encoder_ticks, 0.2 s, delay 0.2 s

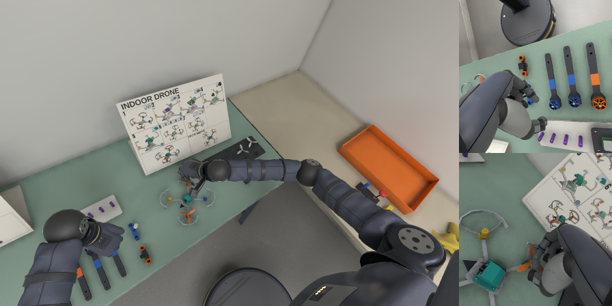R joints 62 18 -75 80 35 -63 48, 633 -1 29, 3 2 -100, 96 29 3, 0, tips 17 40 107, 19 52 108, 7 44 74, -10 40 66, -22 39 60. L joints 85 55 -87 86 95 -83 -125, 578 329 122, 56 12 -82, 72 42 55, 16, tips 15 -25 124, 15 -69 126, 7 -43 74, -10 -40 66, -21 -39 59. Torso joints 718. Base. Camera 303 214 845, 35 -44 -83, -61 -78 16
2754,2248,1200,2959,2450,1336,2599,0,17,40,107,19,52,108,7,44,74,-10,40,66,-22,39,60,3012,2669,1060,3030,3123,1100,630,16,15,-25,124,15,-69,126,7,-43,74,-10,-40,66,-21,-39,59,718,0,0,2048

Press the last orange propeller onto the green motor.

2744,2244,1198,2942,2449,1352,2594,0,18,47,102,20,43,103,7,44,71,-10,40,63,-21,39,57,3012,2666,1059,3025,3124,1100,628,15,15,-25,124,15,-68,126,7,-43,74,-10,-41,66,-21,-39,59,718,0,0,2048
